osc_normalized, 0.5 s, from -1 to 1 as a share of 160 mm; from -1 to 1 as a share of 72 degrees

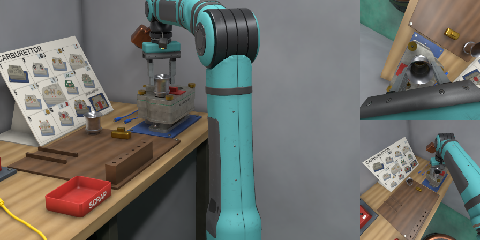R 660 -185 158, 0 0 -100, 26 97 0, 56. Camera -736 673 539, 80 -53 -30, -55 -83 0

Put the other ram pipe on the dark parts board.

[-0.343, 0.298, 0.087, 0.002, 0.002, -0.327, 0.16]
